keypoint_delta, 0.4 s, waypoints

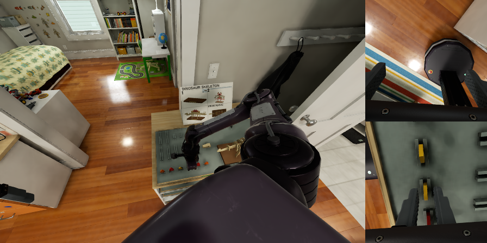R 42 727 292, 0 100 0, -17 0 98, 20. L -446 368 24, 0 100 0, 77 0 64, 110. Base. Head -40 48. Camera 1588, 0 75 67, 100 0 0

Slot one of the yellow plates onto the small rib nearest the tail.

R500500500495499519502499480 L500500500500500500500500500 B500500500 E500500
